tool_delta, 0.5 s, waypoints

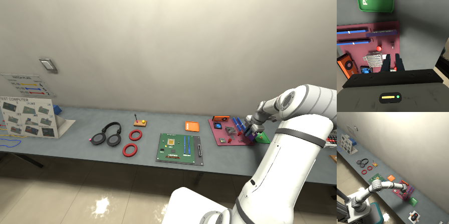R 529 623 459, 0 100 0, 3 0 -100, 14. Head 24 43. Camera 735, 0 68 73, 100 0 0

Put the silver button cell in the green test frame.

R505500578500501502500
